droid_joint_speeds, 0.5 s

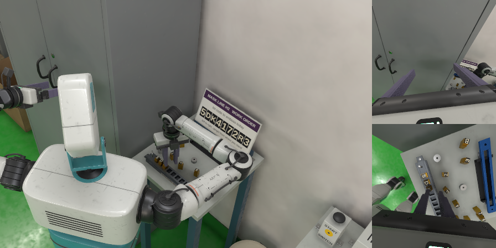R joints 82 39 -81 106 -95 96 34, 437 -152 70, 0 0 -100, 54 -84 0, 30. L joints 31 72 30 142 93 -82 -126, 392 257 404, 85 -38 -37, -26 -90 34, 128. Torso joints 360. Base. Camera -613 -406 1405, 68 13 -72, 24 -97 5

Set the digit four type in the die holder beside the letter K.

[-0.07, 0.21, 0.09, 0.02, -0.02, 0.03, 1.68, 0.76, 0.00, 0.00, 0.00, 0.00, 0.00, 0.00, 0.00, 0.00, 0.000, 0.000, 0.000, 0.000]
